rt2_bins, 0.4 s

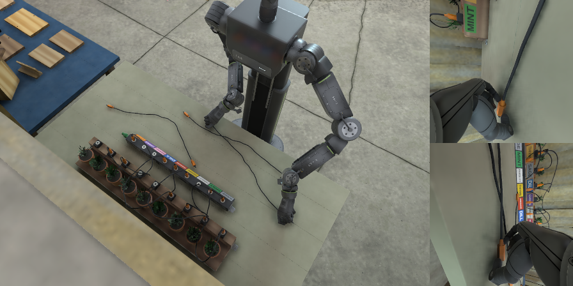R 283 -119 1, 13 -63 -77, 98 19 1, 18, tips 13 18 90, 14 61 91, 5 36 62, -8 33 55, -18 33 50. L 486 471 1, 8 64 -76, -99 13 0, 15, tips 14 -20 90, 14 -59 91, 5 -36 62, -8 -34 55, -18 -33 50. Base. Camera 977 430 1314, -40 -29 -87, -59 81 0

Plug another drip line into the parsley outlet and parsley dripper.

0 128 128 128 128 128 128 216 128 132 129 129 124 128 128 128 128 128 128 128 128 128 128 128 128 127 128 128 128 227 128 124 128 128 131 128 128 128 128 128 128 128 128 128 128 128 128 128
